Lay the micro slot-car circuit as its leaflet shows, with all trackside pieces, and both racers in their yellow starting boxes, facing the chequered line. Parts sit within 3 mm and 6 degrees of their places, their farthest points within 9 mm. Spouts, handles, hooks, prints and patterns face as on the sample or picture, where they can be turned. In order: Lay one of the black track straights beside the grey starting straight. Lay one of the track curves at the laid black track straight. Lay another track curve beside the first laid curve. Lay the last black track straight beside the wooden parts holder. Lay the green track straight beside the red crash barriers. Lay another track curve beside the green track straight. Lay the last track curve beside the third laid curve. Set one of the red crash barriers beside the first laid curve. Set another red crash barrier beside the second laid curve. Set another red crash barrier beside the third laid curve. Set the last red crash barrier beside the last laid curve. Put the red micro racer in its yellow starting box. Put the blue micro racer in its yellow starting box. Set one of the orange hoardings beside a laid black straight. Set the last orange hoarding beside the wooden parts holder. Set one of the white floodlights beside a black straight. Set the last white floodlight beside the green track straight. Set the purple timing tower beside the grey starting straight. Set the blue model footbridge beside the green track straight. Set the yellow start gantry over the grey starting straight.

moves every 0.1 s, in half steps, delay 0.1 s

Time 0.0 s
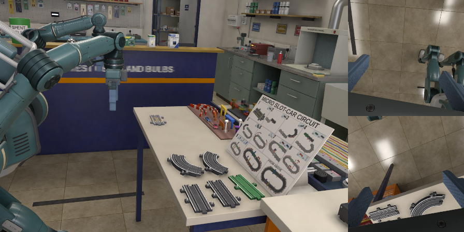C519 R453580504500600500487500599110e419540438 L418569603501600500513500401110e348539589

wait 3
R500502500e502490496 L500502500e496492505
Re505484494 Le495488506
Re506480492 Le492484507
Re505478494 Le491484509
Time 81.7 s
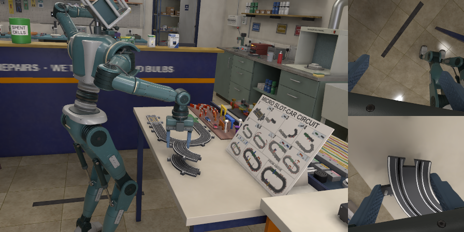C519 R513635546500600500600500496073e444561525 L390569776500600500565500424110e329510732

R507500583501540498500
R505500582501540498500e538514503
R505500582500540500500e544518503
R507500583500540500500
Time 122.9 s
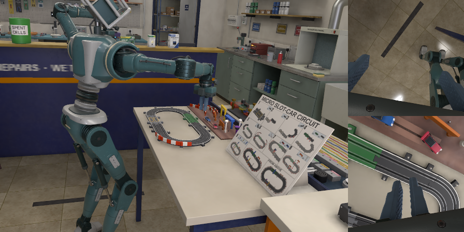C519 R549621637500600500585500448013e518555571 L390569776500600500565500424110e329510732

R541500552501462498500
R543500552500460500500
R543504552500460500500
R541512552500462500500
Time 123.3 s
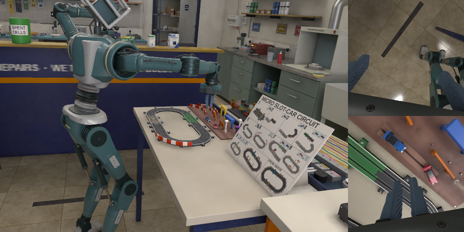C519 R558620648500600500597500474013e522555585 L390569776501600500565500424110e329510732

R534520542501470498500
R524528527501482498500
R513524512
R505514504
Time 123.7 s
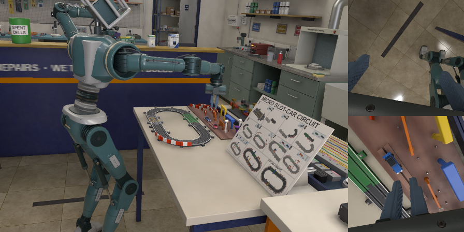C519 R564625655500600500600500492013e524558594 L390569776500600500565500424110e329510732

hold
hold
hold
B500499504
B500496516
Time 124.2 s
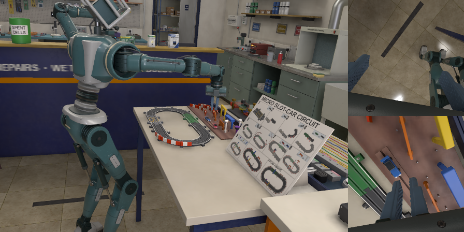C519 R565626656501600500600499492013e524558594 L390569776501600500565500424110e328510732

B499491533
B499487550
B499484561
B500483567
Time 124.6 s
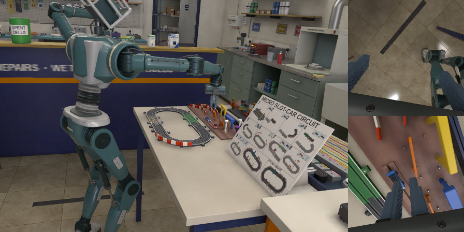C519 R564626670501600500600499503013e532558607 L377569771500600500573500432110e320510718

R500500500 B500483568
B500484563
B500487553
B500490539
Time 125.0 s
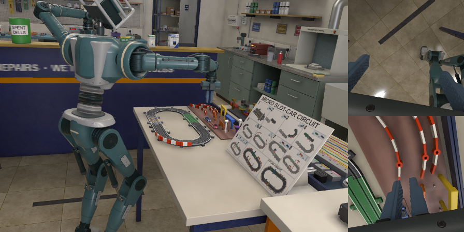C519 R560626696501600500598499522013e539558626 L357569759501600501585500447110e311510697

B500495522
hold
hold
hold
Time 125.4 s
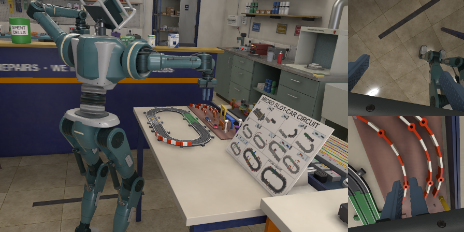C519 R557626703501600500596499528013e541558631 L352569755500600501588500452110e309510692

hold
hold
R499514499500500500503
R499530499
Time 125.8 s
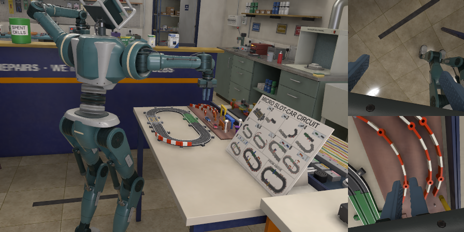C519 R557627703501600501596499527016e541558631 L352569755500600501587500452110e309510693

R499546499
R499550501
R499542501499498501500
R500528500
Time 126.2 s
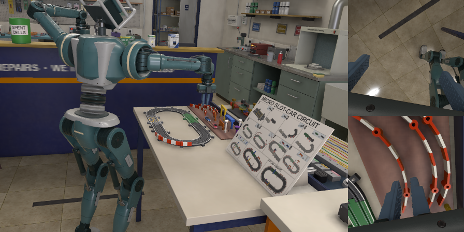C519 R557636703500600500596500528016e540562632 L352569755500600500588500452110e309510693

R499514499
hold
R500500500
hold
R500502500
R499512501
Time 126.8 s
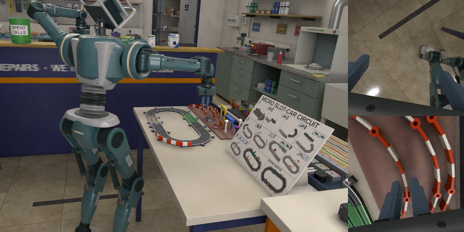C519 R557638703500600500596500528016e540563633 L352569755500600500588500452110e309510693

R496522502
R497526500
R500522500
R500512500
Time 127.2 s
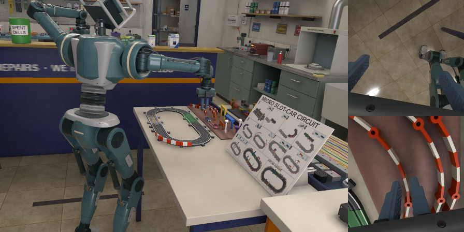C519 R556642703500600500596500528016e539565634 L352569755500600500588500452110e309510693

R500504500
hold
R501500499500500500484
hold
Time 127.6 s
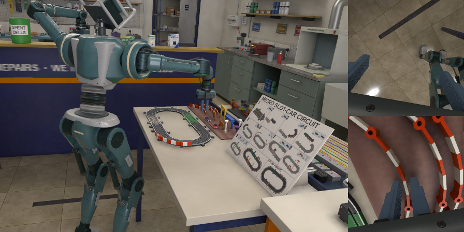C519 R556643703500600500596500528016e539566634 L352569755500600500588500452110e309510693

R500500500
hold
hold
hold
R500478500
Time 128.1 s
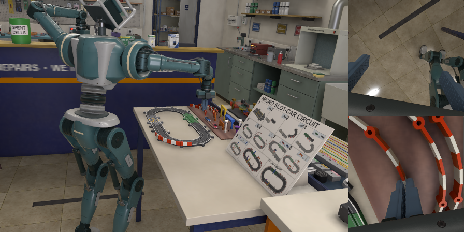C519 R557643703500600500596500528003e539566634 L352569755500600500588500452110e309510693

R500458492500502500500
R496450458500510500500
R491460421500518500500
R490476398500524500500
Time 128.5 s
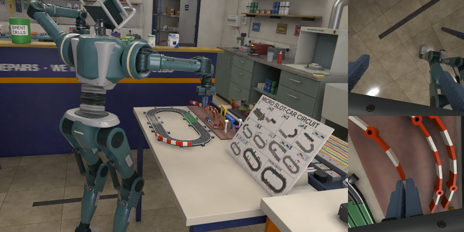C519 R556636698500600500597500524003e542561623 L352569755500600500588500452110e309510693

R489492389500526500500
R487500387499526501500
R487500387499526501500
R487500387499528501500
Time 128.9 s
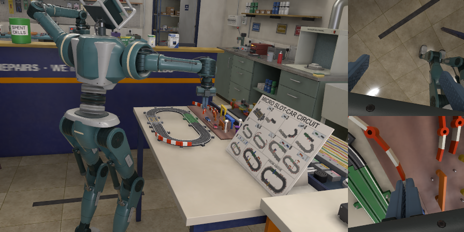C519 R553634674500600500600500505003e542560599 L352569755500600500588500452110e309510693

R489500389500528500500
R489500389500526500500
R489500389500526500500
R487500387499528501500
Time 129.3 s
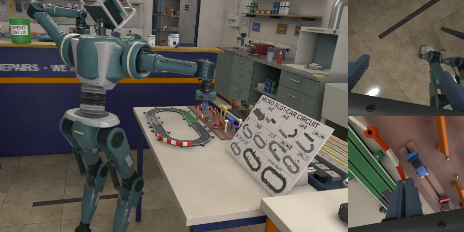C519 R551634651501600501599499485003e534559576 L352569755500600500588500452110e309510693

R489500389499528501500e438502402 Le500500500
R489498389500526500500
R489500389500526500500
R488500386499526501500
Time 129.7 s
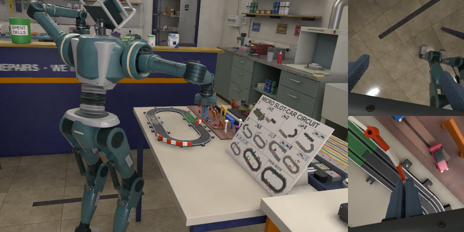C519 R548634627501600501594500466003e520559556 L352569755500600500588500452110e309510693

R489500389499526501500e414494431
R489500389500526500500e411496437
R489502391500526500500e410496447
R490510398499524499500e423494459
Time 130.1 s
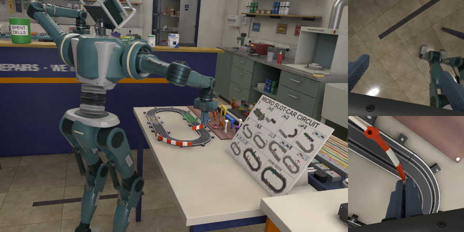C519 R546634603500600501586500448003e501558543 L352569755500600500588500452110e309510693

R492520414499520499500e440496474
R495528444500512500500
R496528472499506501500
R498516490
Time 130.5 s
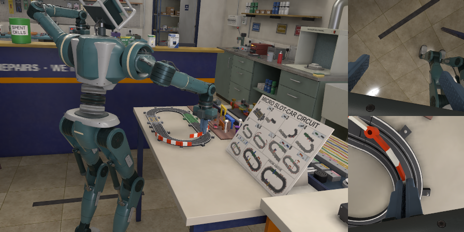C519 R544638588501600501579500438003e493557539 L352569755500600501588500452110e309511692

R500506497
hold
hold
R511502494
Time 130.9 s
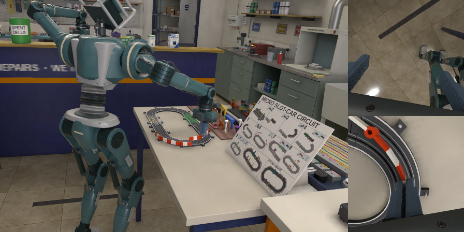C519 R544640587500600500578500438003e493557539 L352569755500600501588500452110e309511693

R521502484
R526502478
R525502479501502499500
R519502485
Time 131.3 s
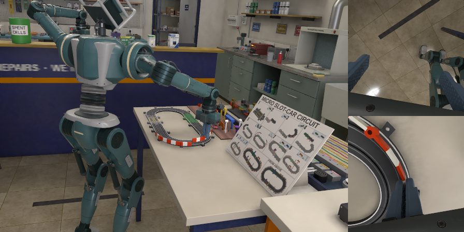C519 R549640583500600500578500438003e494557540 L352569755500600500588500452110e309511693

R512502490e503506500
R507508495e503512503
R503514497
R500516500
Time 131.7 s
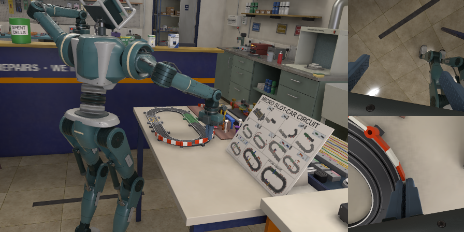C519 R550642582501600500578500437003e494559540 L352569755500600500587500452110e309510693

R500516500
R500518500
R500518500
R500516500
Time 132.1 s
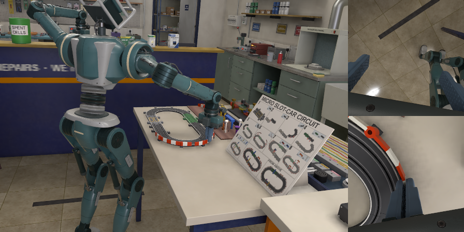C519 R550644582500600500578500437003e495559540 L351569755501600500587500452110e309510693

hold
R500512500
R500506500
R500504500
R500502500
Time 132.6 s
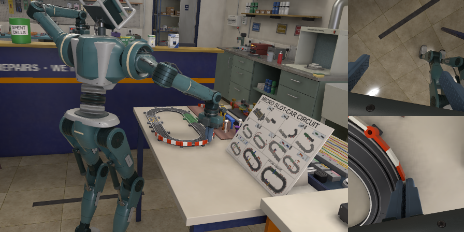C519 R550644582500600500578500437003e495559540 L352569755500600500587500452110e309511693

hold
hold
R500502500500500500510
hold
hold
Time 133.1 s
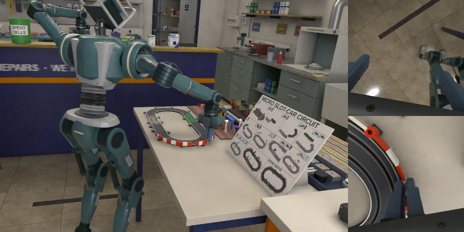C519 R550644582500600500578500437013e495559540 L352569755500600500588500452110e309510693

hold
R500486500
R501466501
R503442511500496500500e487490496
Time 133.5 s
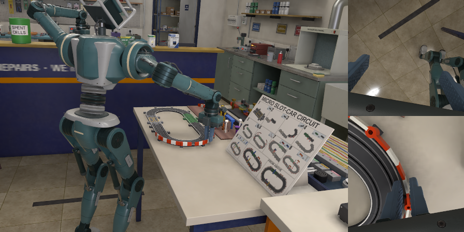C519 R551641582500600500578500437013e494558540 L352569755500600501588500452110e309510693

R507422525500488500500e499490501
R513422548500482500500e523490510
R520438573500478500500e549494524
R528458591500478500500e569500534 Le500498500
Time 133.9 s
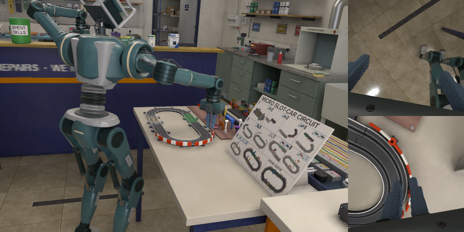C519 R553625591501600500585499447013e498556542 L352569755500600501588500452110e309509693

R528472599500478500500e578506545
R529478601500478500500e580506552
R529480601500478500500e580506561
R530480604501480501500e576506565
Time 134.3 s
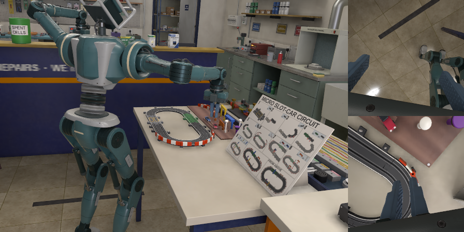C519 R559620612501600500592499461013e515557552 L352569755500600500588500452110e310510693

R530480604501480501500e572506569
R529480601500478500500
R529480601500478500500
R529480601501478499500
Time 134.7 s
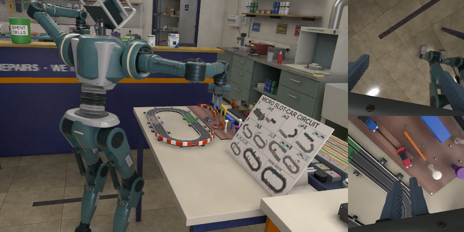C519 R566615634500600500597500476013e530558568 L352569755500600501588500452110e310510693

R529480601501478499500
R529480601500478500500
R529480601500480500500
R529480601501480499500
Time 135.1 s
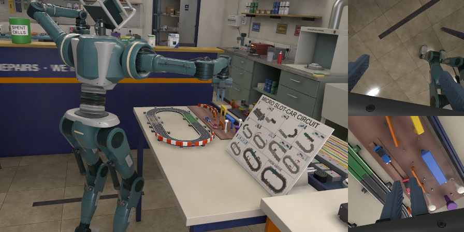C519 R571612653499600500599501490013e537558582 L352569755500600501588500452110e309510693

R529480601501478499500e524492601 Le499500499
R528488597500480497500
R526498590500482497500
R520512567500486500500
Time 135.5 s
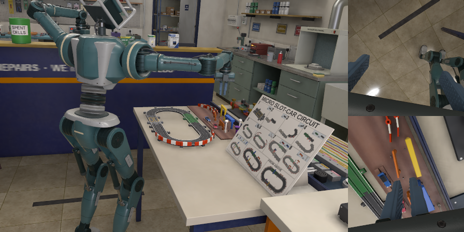C519 R578608676500600500600500506013e543557609 L352569755500600501587500452110e309510693

R513522539
R505522515
R502512504
hold
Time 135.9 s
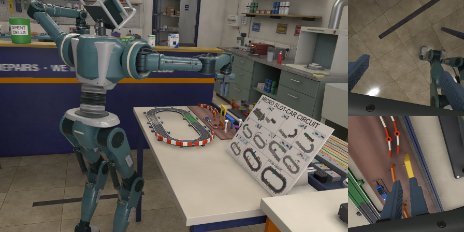C519 R579612681500600500600500509013e543559615 L352569755500600501587500452110e309510693

hold
B500500501
B499498511
B498496528
B498493545
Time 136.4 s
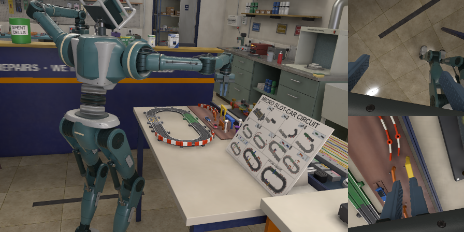C519 R578612686500600500599500512013e544559619 L348569752500600500589500455110e308510688

B498492552
B498493548
B498495534
B499498515
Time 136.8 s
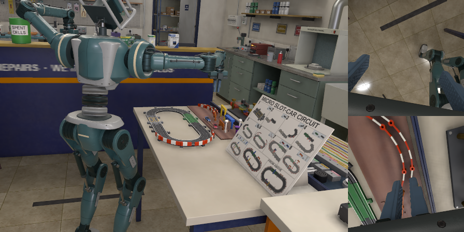C519 R571612706500600500597500526013e546559635 L334569741500600501594500467110e303510672

hold
hold
hold
hold
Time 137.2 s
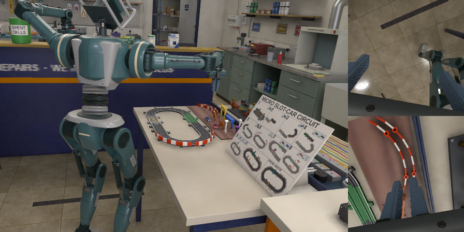C519 R570612707500600500597500526013e546559636 L334569740500600501595500467110e303510672

R500504500500500500503
R500520500
R499540498
R499566498
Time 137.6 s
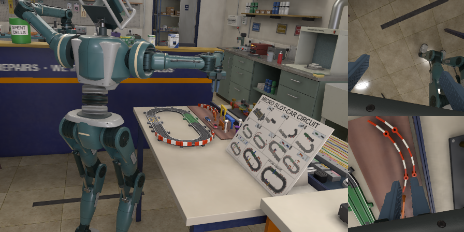C519 R570616707500600500597500526016e546560636 L334569740500600501595500467110e303510672

R499584498
R499586498
R499576498
R499556498500498500500
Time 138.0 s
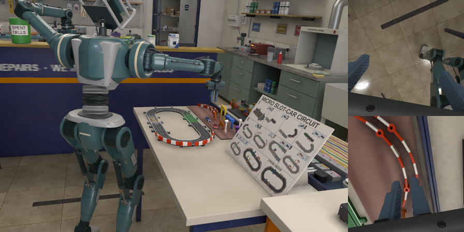C519 R570633706500600500597500526016e545566636 L334569740500600501595500467110e303510672

R500536500
R500516500
R500506500
hold
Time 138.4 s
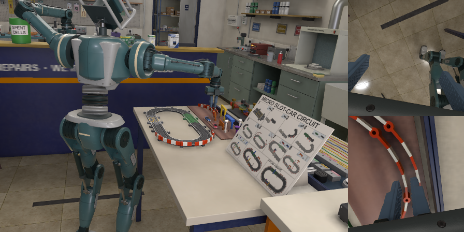C519 R570638706500600500596500527016e545567637 L334569740500600501595500467110e303510672

hold
R497512500
R496522501
R497526500
R500522500
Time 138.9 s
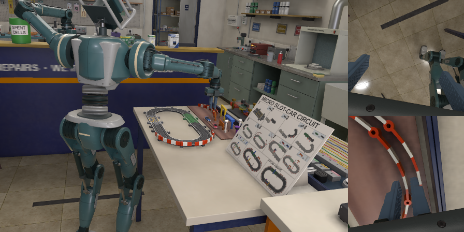C519 R570641706500600500596500527016e545569638 L334569740500600501595500467110e303510672

R500514500
hold
R500500500
R500500500500500500484
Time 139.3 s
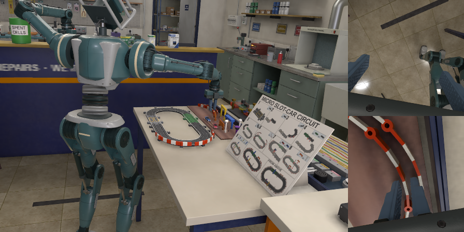C519 R570643706500600500596500527016e544570638 L334569740500600501595500467110e303510672

hold
hold
hold
hold
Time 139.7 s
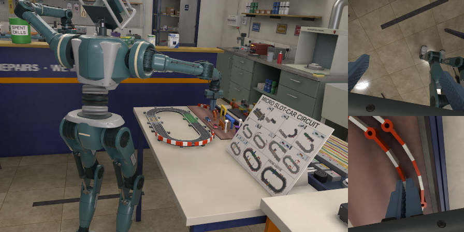C519 R570643706500600500596500527003e544570638 L334569740500600501595500467110e303510672

hold
R500482500
R494462499500498500500
R466454495500488500500
R436460491500476500500
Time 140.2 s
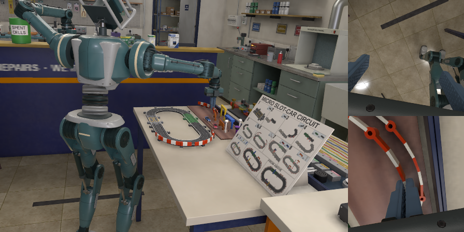C519 R567637706500600500595500530003e545567636 L334569740500600501595500467110e303510672

R413474488500468500500
R403488486498466501500
R398496485500464503500
R396500486501464502500e503490488
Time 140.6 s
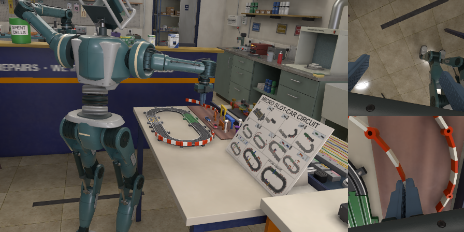C519 R547634703500600500585500552003e547565629 L334569740500600501595500467110e303510672

R399502486501464502500e500496497
R402504487498466501500e500502503
R410512488498468501500e499504508
R424520490500472500500
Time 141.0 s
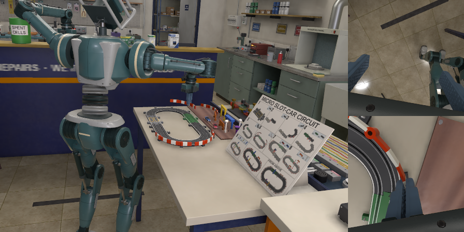C519 R527635701500600500569500572003e547565630 L334569740500600500595500467110e303510672

R452524494501482502500
R476526495500492503500
R492518499
hold
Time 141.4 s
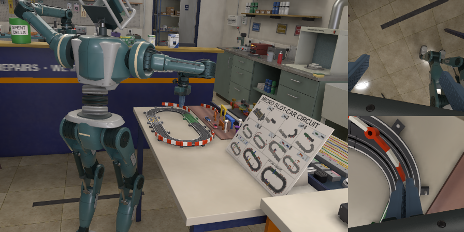C519 R520640700499600500563500578003e546567631 L334569740500600501595500467110e303510672

hold
hold
R508500511502498499500
R517500522
R521500527500498500500
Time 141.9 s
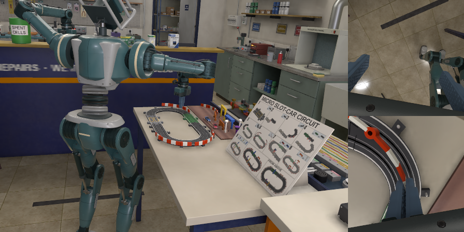C519 R521640701500600501562500578003e546567633 L334569740500600501595500467110e303510672

R519502525
R514502522
R511502514
R505506506
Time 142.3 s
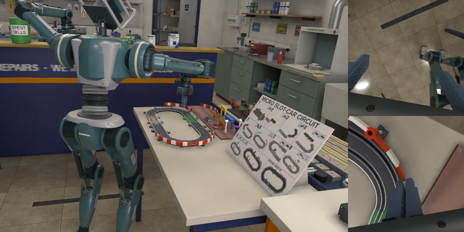C519 R525640706499600500562500578003e545568636 L334569740500600501595500467110e303510672

R501512502500498500500
R500516500
R500516500
R500518500
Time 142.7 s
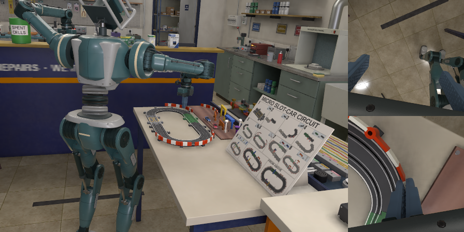C519 R525642706500600500561500579003e545569637 L334569740500600501595500467110e303510672

R500520500
hold
hold
R500512500
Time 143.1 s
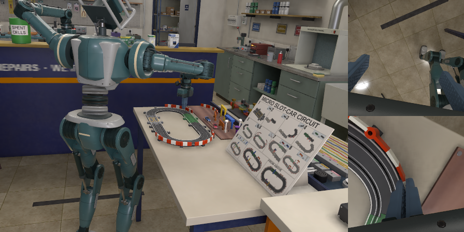C519 R525643706500600500562500579003e545569637 L333569740500600501595500467110e303510672

R500506500
R500504500
R500502500
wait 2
R500502500500500500510
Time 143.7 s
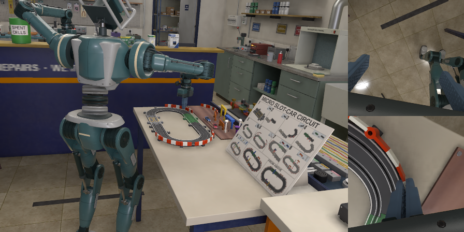C519 R525643707500600500561500579003e545569637 L334569740500600501595500467110e303510672

hold
hold
hold
R502488499
